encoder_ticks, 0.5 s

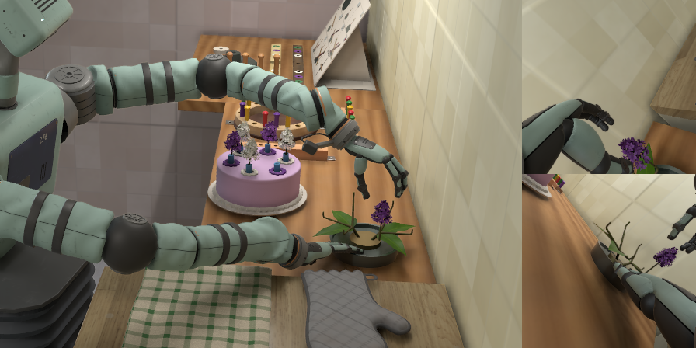R joints 89 15 -84 54 -131 23 -150, 651 139 -19, 25 25 -94, 65 67 35, 24, tips 47 87 62, 23 120 82, 3 129 86. L joints 94 55 -72 72 76 -52 55, 739 195 157, 30 -6 -95, -94 16 -31, 52, tips 12 -7 105, 20 -72 105, 6 -72 106. Torso joints 203. Base. Camera 837 -1318 857, -20 89 -41, 97 23 4
3058,2218,1097,2664,563,2313,336,24,47,87,62,23,120,82,3,129,86,3114,2672,1224,2867,2912,1457,2670,52,12,-7,105,20,-72,105,6,-72,106,203,0,0,2048

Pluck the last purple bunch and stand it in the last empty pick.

3060,2217,1093,2662,572,2316,331,22,47,87,62,23,119,83,3,125,90,3070,2645,1220,2848,2849,1502,2685,55,12,-5,105,20,-73,105,6,-74,106,202,0,0,2048
